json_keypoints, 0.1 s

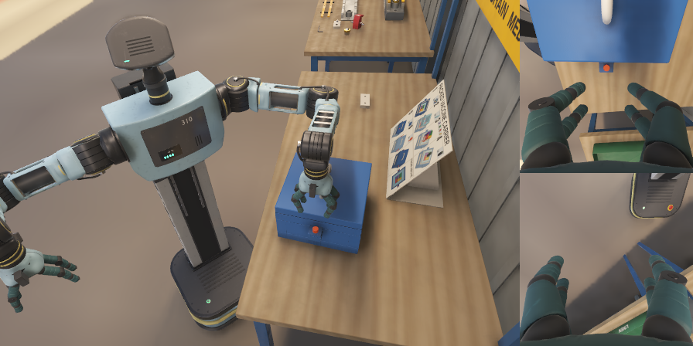R 306 -467 262, 0 0 -100, 0 100 0, 112, tips 19 -66 131, 19 66 131, -19 66 131, -19 -66 131. L 494 219 251, 0 0 -100, 77 63 0, 56, tips 19 36 131, 19 -36 131, -19 -36 131, -19 36 131. Base. Camera 962 -176 991, -64 32 -70, 53 84 -10
{"right": {"points": [306.6, -467.3, 382.4, 306.4, -532.9, 262.2, 306.3, -401.2, 262.5], "thumb": [18.6, -65.9, 131.2], "index": [18.6, 65.7, 131.2], "middle": [-18.6, 65.7, 131.2], "ring": [-18.6, -65.7, 131.2]}, "left": {"points": [494.2, 218.8, 370.8, 523.1, 242.8, 250.7, 464.4, 194.8, 250.9], "thumb": [18.5, 36.2, 130.9], "index": [18.6, -35.8, 130.8], "middle": [-18.6, -35.8, 131.2], "ring": [-18.6, 35.9, 131.3]}, "base": [0.0, 0.0, 0.000]}

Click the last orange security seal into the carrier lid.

{"done": true}
